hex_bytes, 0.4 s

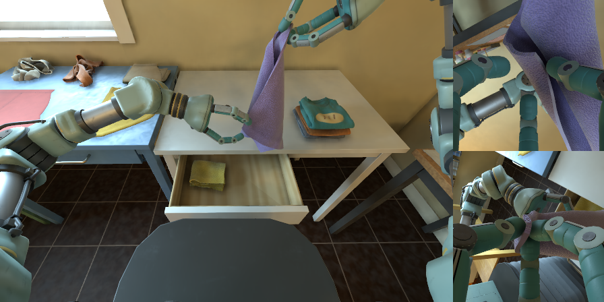R 118 115 405, -83 53 15, 52 85 -9, 2, tips 0 -12 144, 6 5 143, -6 5 143. L 41 317 365, 94 34 -4, 1 8 100, 38, tips 0 27 147, 24 -13 147, -23 -13 147. Base. Head 0 49. Camera 1295, 0 75 66, 100 0 0

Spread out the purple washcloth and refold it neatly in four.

8028037FD800800800FFC8008008008008008008008008007FC807878800800800BB8800800800800800800800800800800800800800800
